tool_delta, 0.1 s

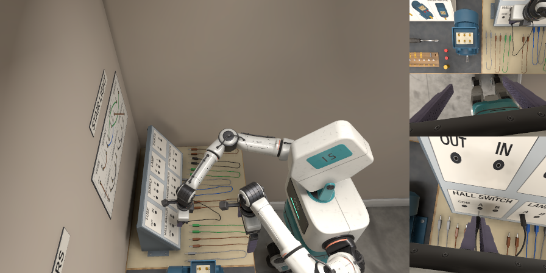R -150 1508 755, -18 98 -1, -3 0 100, 10. L 121 1198 562, 0 100 0, -17 0 99, 128. Base. Camera 2427, -2 76 65, 100 2 0

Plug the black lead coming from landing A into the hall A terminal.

R502501500500500500490 L500500500 B500500500
